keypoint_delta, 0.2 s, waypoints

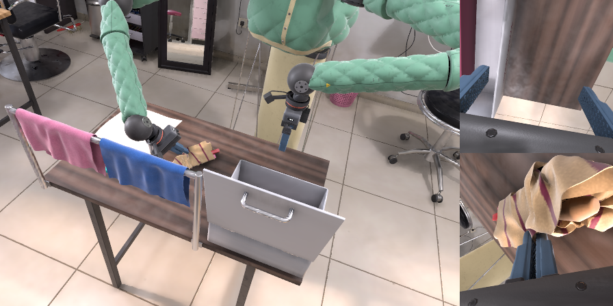R -85 853 877, 68 69 25, -65 72 -24, 3. L 250 680 806, 0 100 0, 35 0 94, 110. Camera 1653, 7 69 72, 100 -10 0

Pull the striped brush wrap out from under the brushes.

R490496479484510516490503515 L500500500502500504499500496
